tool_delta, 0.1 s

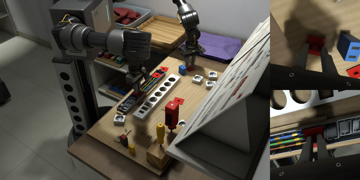R -44 835 1002, 0 100 0, -59 0 -81, 11. L 268 852 1236, 0 100 0, -94 0 -35, 28. Base. Camera 1659, -4 64 77, 100 7 0

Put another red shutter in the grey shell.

R500500509500500500489 L500500510 B500500500
